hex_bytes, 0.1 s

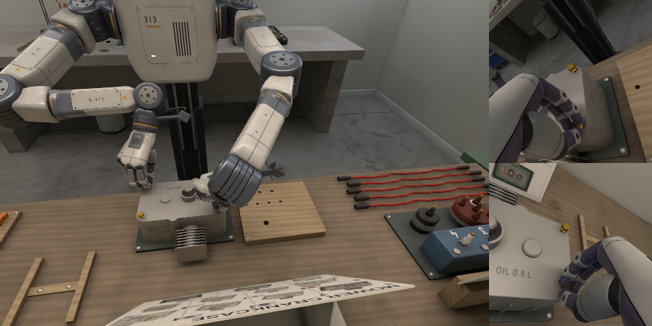R -247 488 504, -1 100 -5, -25 -5 -97, 0, tips 16 41 123, 23 56 124, 6 54 124, -10 42 58, -22 41 53. L -46 486 423, -4 100 4, 43 5 -90, 0, tips 16 -40 123, 23 -56 125, 6 -53 124, -10 -43 57, -22 -42 51. Base. Camera 604, 2 63 77, 100 -3 0

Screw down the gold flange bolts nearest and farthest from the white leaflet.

7FA7FB7FB7F2807813FFF80C8367EA8027E47F77F47EB7F78018027E480180C7E0800800800800800800FFF80181D8008008008008057EA80780080D80F800800800800800800
